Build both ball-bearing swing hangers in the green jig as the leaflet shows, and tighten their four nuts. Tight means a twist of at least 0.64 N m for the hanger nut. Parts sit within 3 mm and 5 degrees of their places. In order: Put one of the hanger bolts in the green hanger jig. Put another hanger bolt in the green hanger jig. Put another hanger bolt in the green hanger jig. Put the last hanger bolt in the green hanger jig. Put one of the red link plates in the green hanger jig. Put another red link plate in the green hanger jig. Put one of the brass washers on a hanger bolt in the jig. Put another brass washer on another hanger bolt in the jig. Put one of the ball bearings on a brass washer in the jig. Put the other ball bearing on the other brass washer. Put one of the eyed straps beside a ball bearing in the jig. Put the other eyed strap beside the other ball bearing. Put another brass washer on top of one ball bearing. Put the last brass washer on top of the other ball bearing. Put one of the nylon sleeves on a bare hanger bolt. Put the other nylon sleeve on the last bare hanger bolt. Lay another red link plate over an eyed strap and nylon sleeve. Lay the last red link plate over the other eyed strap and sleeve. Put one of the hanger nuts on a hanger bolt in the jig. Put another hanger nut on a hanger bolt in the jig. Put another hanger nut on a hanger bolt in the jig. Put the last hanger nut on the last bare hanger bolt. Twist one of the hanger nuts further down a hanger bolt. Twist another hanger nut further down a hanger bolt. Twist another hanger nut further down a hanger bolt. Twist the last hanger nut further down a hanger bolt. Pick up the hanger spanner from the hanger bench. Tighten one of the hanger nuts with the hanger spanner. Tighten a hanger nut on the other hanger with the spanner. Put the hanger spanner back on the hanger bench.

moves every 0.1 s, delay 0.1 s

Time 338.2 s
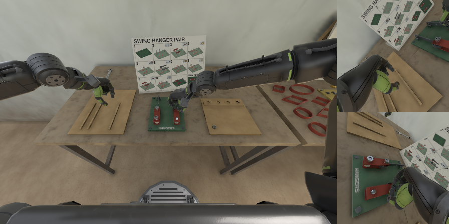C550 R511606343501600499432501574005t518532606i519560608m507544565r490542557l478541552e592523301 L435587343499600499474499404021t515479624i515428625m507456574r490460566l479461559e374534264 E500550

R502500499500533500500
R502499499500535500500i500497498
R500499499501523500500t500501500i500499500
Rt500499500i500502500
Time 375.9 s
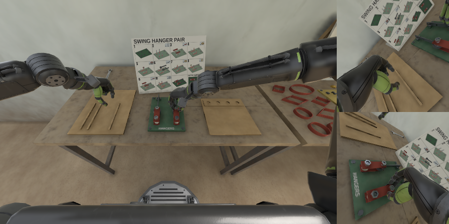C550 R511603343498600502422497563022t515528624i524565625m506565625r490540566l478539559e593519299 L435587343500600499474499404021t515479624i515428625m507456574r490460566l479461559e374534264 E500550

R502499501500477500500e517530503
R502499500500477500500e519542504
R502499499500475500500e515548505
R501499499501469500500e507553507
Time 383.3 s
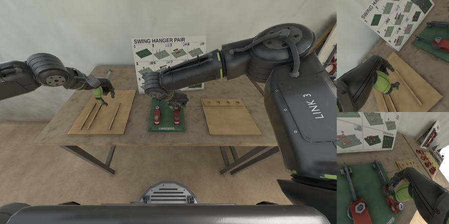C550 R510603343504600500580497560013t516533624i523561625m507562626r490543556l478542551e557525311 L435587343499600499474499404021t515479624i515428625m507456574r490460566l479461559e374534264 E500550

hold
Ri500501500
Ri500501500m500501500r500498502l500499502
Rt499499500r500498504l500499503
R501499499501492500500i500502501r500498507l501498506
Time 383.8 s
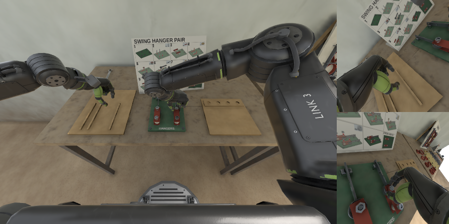C550 R510603343504600500580497560019t516530624i524563625m507565625r490542557l478541552e557525311 L435587343499600499474499404021t515479624i515428625m507456574r490460566l479461559e374534264 E500550

R501498499501474501500l500499504
R502498498500459500500r500500503
R502498497500453500500r500500502l500500502e538491492
R502499497500452500500r500500502
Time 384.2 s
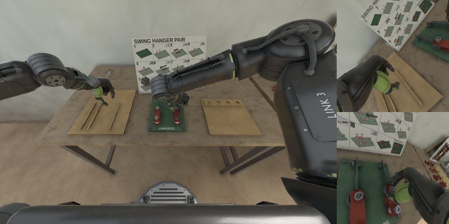C550 R510603343503600502538497592021t515529624i524565626m507565625r490541563l478540557e569522309 L435587342499600499474499404021t515479624i515428625m507456574r490460566l479461559e374534264 E500550

R501499498500452501500e545498488
R502499499500452501500r500500502l501500501
R502498499500452500500e543502484
R502499499500455500500r500499501l500500501
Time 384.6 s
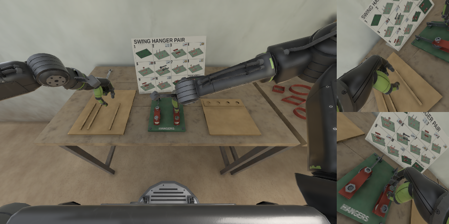C550 R510603342501600502467498594021t515529624i524565626m507565625r490541566l479540558e587523303 L435587343499600499474499404021t515479624i515428625m507456574r490460566l479461559e374534264 E500550

R502499499500463501500e520497488
R502499500500470501500l500499501e508490491
R502499500500473501500
R501499500500475501500t499499501
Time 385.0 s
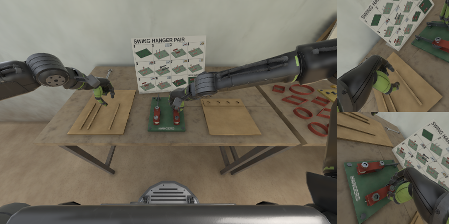C550 R510603342498600502426498567021t515529624i524565626m507565626r490540566l478539559e593520299 L435587343499600499474499404021t515479624i515428625m507456574r490460566l479461559e374534264 E500550

R502499501500477500500e511517501
R501499500501477500500e518536504
R502499499500477500500e519544504
R502499500500473500500e512551506
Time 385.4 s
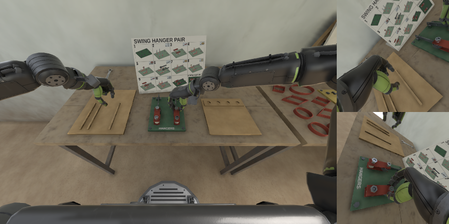C550 R510603343497600501408497538022t515528625i524565626m507565626r490540566l479539559e598532300 L435587343499600499474499404021t515479624i515428625m507456574r490460566l479461559e374534264 E500550

R502499500500466500500e503553508
R502500500500461500500
R501499500500457500500
R500499500501453500500
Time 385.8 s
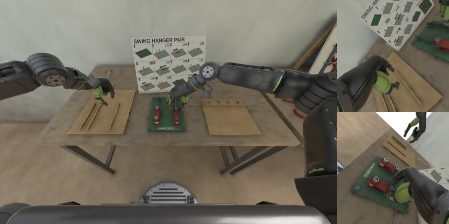C550 R511603343497600500400497491022t515528625i524565626m507565626r490540566l479539559e595549305 L435587343499600499474499404021t515479624i515428625m507456574r490460566l479461559e374534264 E500550

R500499500501452500500
R500499500500451500500e451505519
R500499500500451500500e447496517
R500500501501452499500
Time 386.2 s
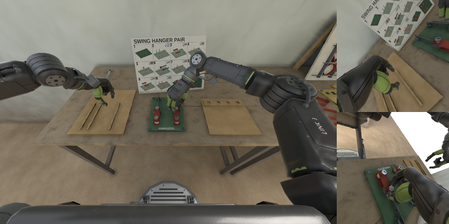C550 R511603343495600497438495421022t515528625i524565626m507565626r490540566l479539559e576553312 L435587342499600499474499404021t515479624i515428625m507456574r490460566l479461559e374534264 E500550

R501500501501452499500e444494510
R501498501501452499500
R500498500502455498500e453488501
R500499500502459498500t500505500i500496500m500497500e459477498
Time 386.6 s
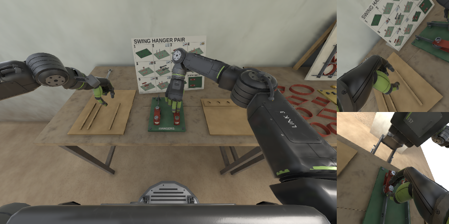C550 R510603344496600495496495400022t515528625i524565626m507565626r490540566l479539559e555550315 L435587342499600499474499404021t515479624i515428625m507456574r490460566l479461559e374534264 E500550

R502498501501471498500t500507500i500494500m500494500e471478496
R502498500501487499500
Rt501505499i500497499m500498499
R502499500500501500500t500502499i500498499m500497499
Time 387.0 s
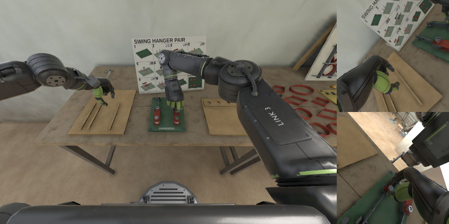C550 R511603344499600495530496405013t515533625i524561626m507561626r490540566l479539559e548544314 L435587342500600499474499404021t515479624i515428625m507456574r490460566l479461559e375534264 E500550

R502499499500515500500t500502499i500498499
R501500498501534500500t500502499m500496500
R502500498500545500500t500503499i500498500m499496499
R503499498500548500500i500498500m499495499
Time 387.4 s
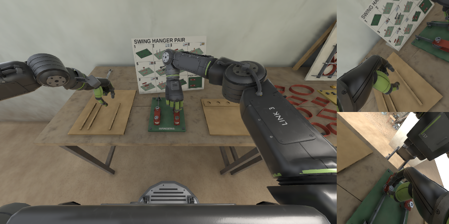C550 R511603344498600496488496401012t515533625i524559625m507561626r490540566l479539559e558546315 L435587342500600499474499404021t515479624i515428625m507456574r490460566l479461559e375534264 E500550

R502499498500549500500t501504499m499495498
R501499498500549501500e554498490
R501499498500549501500m500495498
R502499498500549501500t501505499i499499500m500495498e549490483
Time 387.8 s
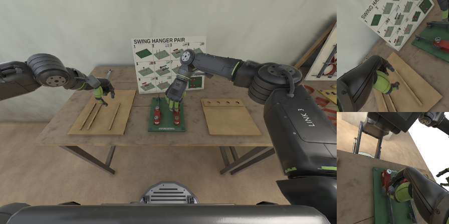C550 R511603343497600498425496434011t515533625i524559625m506560626r490540566l479539559e580545311 L435587342500600499474499404021t515479624i515428625m507456574r490460566l479461559e374534264 E500550

R501499498501549501500
R501499497501549501500m500494498e536479480
R501499497500546501500t501506499
R501499498500543501500m500494497e511464485
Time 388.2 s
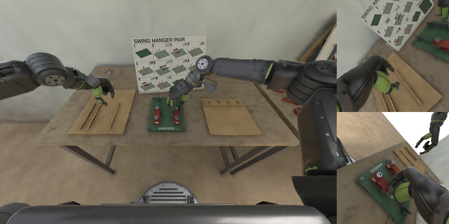C550 R511602343497600500400497499011t515533625i523559626m506560626r490540566l479539559e595535303 L435587343499600500474499404021t515479624i515428625m507456574r490460566l479461559e374534264 E500550

R500499498500536501500i500499499
R500499498501523501500m500494497
R500499498501513500500t501507498
R500499498500510500500m500494497
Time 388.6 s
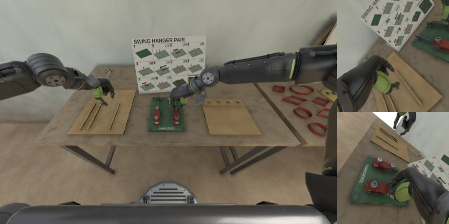C550 R511603343497600502407496537011t515533625i524559625m507560626r490540566l479539559e593522299 L435587343499600499474499404021t515479624i515428625m507456574r490460566l479461559e374534264 E500550

R501499498500509500500t501508498e485478497
R501499498500508500500m499493497
R500499498500509500500
R500499499500509500500t500508498
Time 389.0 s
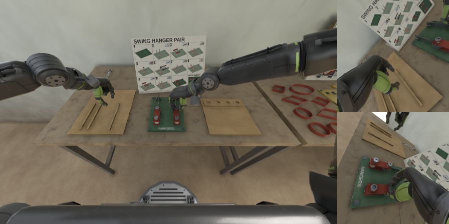C550 R510603343497600502413497550011t515533625i524559625m506560625r490540566l479539559e586512298 L435587342499600499474499404021t515479624i515428625m507456574r490460566l479461559e374534264 E500550

R501499499501509500500e476478496
R501499499500509500500t502509497i500499500m500492497e479482496
R501499499500509500500e487490497
R500500498500511500500t503510497
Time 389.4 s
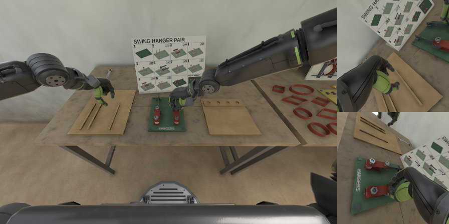C550 R511603343498600502420497559011t513533625i524559625m506560626r490540566l479539559e579505296 L435587343499600499474499404021t515479624i515428625m507456574r490460566l479461559e374534264 E500550

R500499498500515500500
R500499499500519500500t505511497m499491496
R500499499500520501500
R499499499500520501500t507511497m499490496
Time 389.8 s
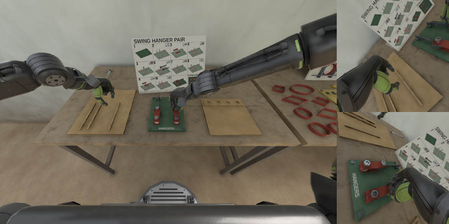C550 R511603343499600503438497578011t511533624i524559625m506560626r490540566l479539559e584511298 L435587342499600499474499404021t515479624i515428625m507456574r490460566l479461559e374534264 E500550

R499499499500525501500t508512497
R498499498500536500500t509512497e488513513
R497499498500545500500t510511497i499496499m500496498
R497500499500549501500t511510498m500502501
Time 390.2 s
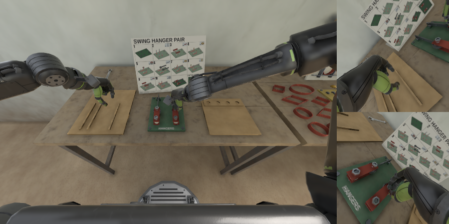C550 R510602343501600503483497599004t511538623i525563626m506551622r490540566l479539559e579515303 L435587343499600500474499404021t515479624i515428625m507456574r490460566l479461559e374534264 E500550

R497501499500549501500t512507498i498493498m500507502e461513517
R497501499499549500500t512505499i498494498m500507503e467528520
R497501499499549500500t513503499
R496501499499548500500t514500501i499495499
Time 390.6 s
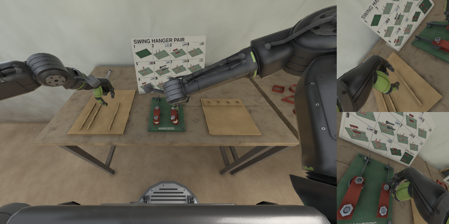C550 R511603344502600502546497589000t511544621i523559625m506558625r490540566l479539559e565523310 L435587343499600499474499404021t515479624i515428625m507456574r490460566l479461559e374534265 E500550

R497501498499539500500t510496502
R497501498499520500500t510493502
Rt510490503
R498501500500501501500t510488503
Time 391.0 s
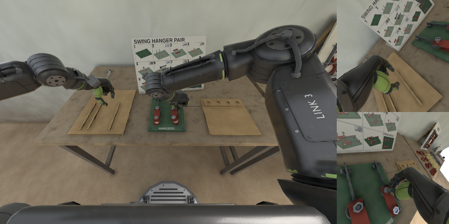C550 R510603343504600501580496560000t515545621i523557625m506558625r490540566l479539559e557526312 L435587343499600499474499404021t515479624i515428625m507456574r490460566l479461559e374534265 E500550

Rt510486504
Rt510485504i500500499
R497501499t511484504i501502500
R499501499t511482505i501503501
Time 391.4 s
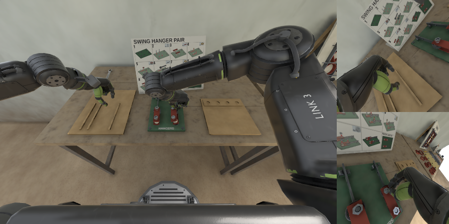C550 R511603344504600501580496560000t515543622i523556624m506558625r490540566l479539559e557526312 L435587343499600499474499404021t515479624i515428625m507456574r490460566l479461559e374534265 E500550

R501501499t511481505
R502501499t510481504
R502502498t510481503
R503502498t509482503
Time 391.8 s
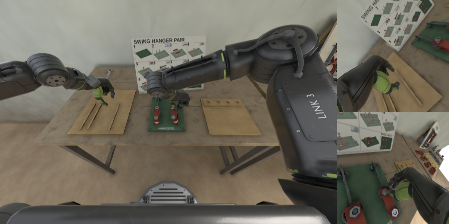C550 R512602344504600501580496560006t517537624i524558626m506558625r490540566l479539559e559526311 L435587343499600499474499404021t515479624i515428625m507456574r490460566l479461559e374534265 E500550

R503502498t508483503
R504502498t506484503
R504502497
R504501497
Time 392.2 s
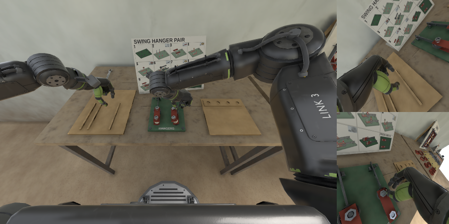C550 R515602344503600502580497560012t520531625i524558626m506558625r490540566l479539559e562526311 L435587343499600499474499404021t515479624i515428625m507456574r490460566l479461559e374534265 E500550

R504499497t503489501
R504495497t500492501
R503493498t498496500
Rt497501500
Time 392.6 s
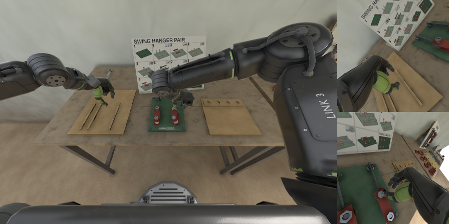C550 R516600343503600501580497560021t522523627i524558626m506558625r490540566l479539559e564524310 L435587343499600499474499404021t515479624i515428625m507456574r490460566l479461559e374534264 E500550

Rt499505500
Rt496510499
Rt496510498
hold
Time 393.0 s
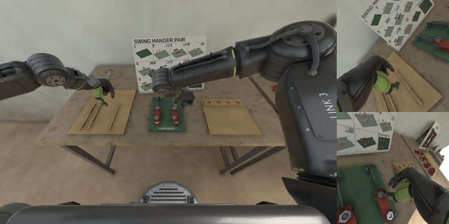C550 R516600343503600501580497560014t518529626i524558626m506558625r490540566l479539559e564524310 L435587343499600499474499404021t515479624i515428625m507456574r490460566l479461559e374534264 E500550

hold
R502499498
Rt499501500
hold
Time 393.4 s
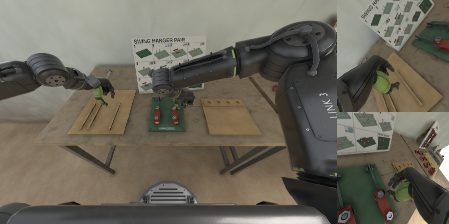C550 R517600343503600501580497560009t516534625i524558626m506558625r490540566l479539559e564524310 L435587343499600499474499404021t515479624i515428625m507456574r490460566l479461559e374534264 E500550

hold
hold
R500497498499495500500
R500495497499490500500
R500492496499485501500e510491495
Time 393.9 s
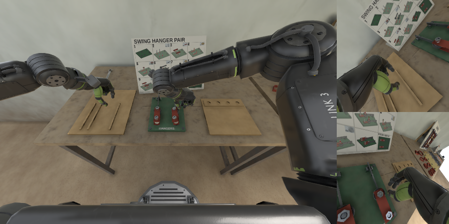C550 R516599343503600500575498566008t515535625i524558626m506558625r490540566l479539559e566524310 L435587342499600499474499404021t515479624i515428625m507456574r490460566l479461559e374534264 E500550

R499491495499480501500
R499489494499476501500
R498489494499475501500
R499489495499477501500
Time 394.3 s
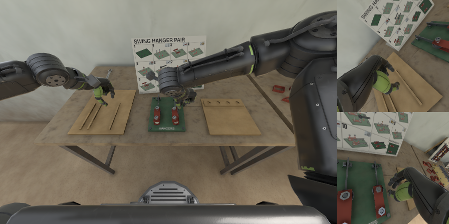C550 R515595341502600499549500587008t515535625i524558626m506558625r490540566l479539559e574520307 L435587343499600499474499404021t515479624i515428625m507456574r490460566l479461559e374534264 E500550

R499491496499480501500
R500493497499486501500
R500495497499491501500e509496495
R500497498500495501500
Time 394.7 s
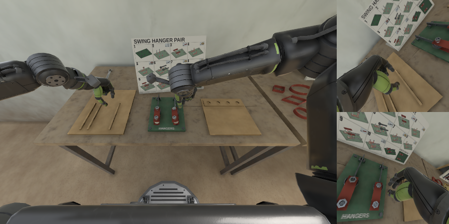C550 R515592340501600498528502596008t515535625i524558626m506558625r490540566l479539559e580518304 L435587343499600499474499404021t515479624i515428625m507456574r490460566l479461559e374534264 E500550

R501498499
hold
R501499499500500500500
Ri500501500
Rt500495501i500507502m500497498
Rt499481502i499522503m499487485
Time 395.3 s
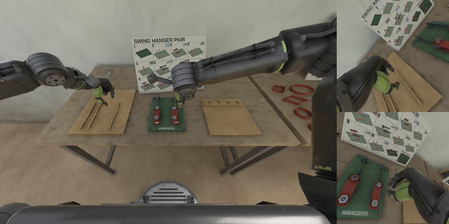C550 R515591339501600498526502597009t515535625i524559626m506558625r490540566l479539559e581518304 L435587343499600499474499404021t515479624i515428625m507456574r490460566l479461559e374534264 E500550

Rt500465501i497533502m499482466
Rt500461498i495534498m501488456
Rt501470496i493526495m501499465
Rt500483497i494515496m501503482
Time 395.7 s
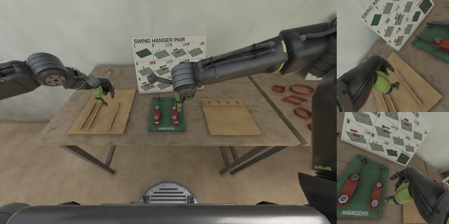C550 R515592339501600498526502597053t515499626i520594628m506541585r490540566l479539559e581518304 L435587343499600499474499404021t515479624i515428625m507456574r490460566l479461559e374534264 E500550

hold
hold
hold
hold
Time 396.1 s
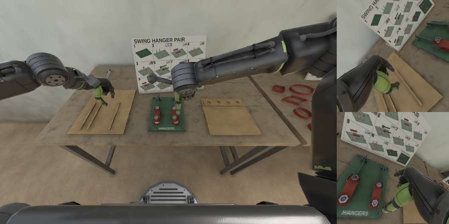C550 R515592339501600498526502597071t515488623i515605624m506544575r490540566l479539559e581518304 L435587343499600499474499404021t515479624i515428625m507456574r490460566l479461559e374534264 E500550

Rt501500500
Rt501508502i500492502
Rt500510502i499489502
Rt500509501
Rt500506500i500494500
Rt500504500i500496500
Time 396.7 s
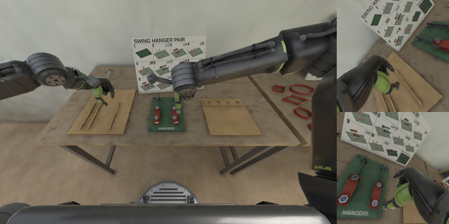C550 R515592339501600498526502597056t515498625i515595626m506544575r490540566l479539559e581518304 L435587343499600499474499404021t515479624i515428625m507456574r490460566l479461559e374534264 E500550

Rt500505500i500496500
Rt500505500i500495500
Rt500505500
Rt500505500i500496500
Rt500505500i500496500
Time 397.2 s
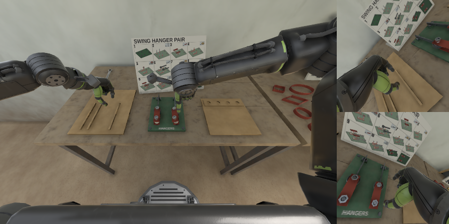C550 R515592339501600498526502597046t515505624i515588625m506544575r490540566l479539559e581518304 L435587343499600499474499404021t515479624i515428625m507456574r490460566l479461559e374534264 E500550

Rt500504500i500496500
Rt500504500i500496500
Rt500504500i500495500
Rt500504500
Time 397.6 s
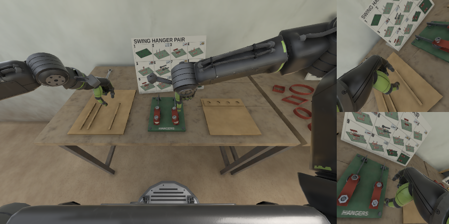C550 R515592339501600498526502597038t515510624i515583626m506544575r490540566l479539559e581518304 L435587343499600499474499404021t515479624i515428625m507456574r490460566l479461559e374534264 E500550

Rt500504500i500495500
Rt500503500i500495500
Rt500503500i500495500
Rt500504500i500495500
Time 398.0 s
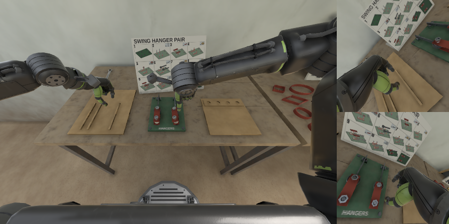C550 R515592339501600498526502597030t515514624i515576626m506544575r490540566l479539559e581518304 L435587343499600499474499404021t515479624i515428625m507456574r490460566l479461559e374534264 E500550

Rt500504500i500495500
Rt500504500i500494500
Rt500504500i500494500
Rt500504500i500494500
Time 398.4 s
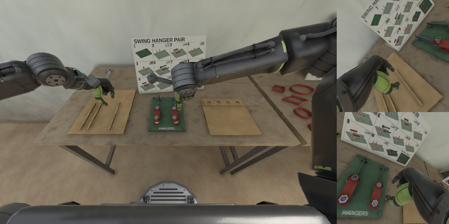C550 R515592339501600498526502597022t515519624i515570626m506543575r490540566l479539559e581518304 L435587343499600499474499404021t515479624i515428625m507456574r490460566l479461559e374534264 E500550

Rt500504500i500494500
Rt500505500i500494500
Rt500505500i500494500
Rt500505500i501494500
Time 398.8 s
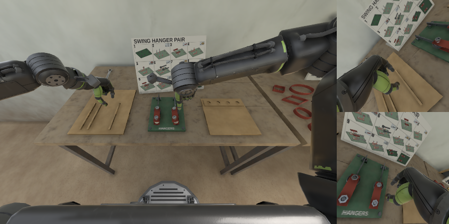C550 R515592339501600498526502597015t515524625i515564626m506543575r490540566l479539559e581518304 L435587343499600499474499404021t515479624i515428625m507456574r490460566l479461559e374534264 E500550

Rt500505500i501494500
Rt500505500i501494500
Rt499505500i500494500
Rt499505500i500494500
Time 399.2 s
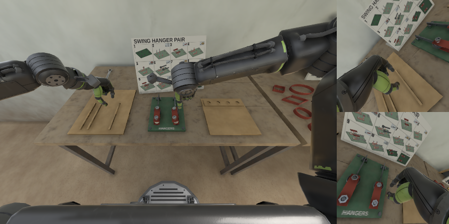C550 R515592339501600498526502597006t515529625i516557626m506543575r490540566l479539559e581518304 L435587343499600499474499404021t515479624i515428625m507456574r490460566l479461559e374534264 E500550

Rt500505500i501494500
Rt500506500
Rt500506500i500497499
Rt500506500
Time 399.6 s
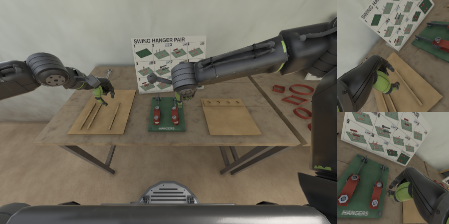C550 R515592339501600498526502597000t515536625i517551625m506543575r490540566l479539559e581518304 L435587343499600499474499404021t515479624i515428625m507456574r490460566l479461559e374534264 E500550

R501499499500499500500t500506500
R500500498500495500500t500506500
R498502497501490500500t501505498i501496499m500500499
R497503496501486500500t501505498i501494498m500500497r500501498l500501498
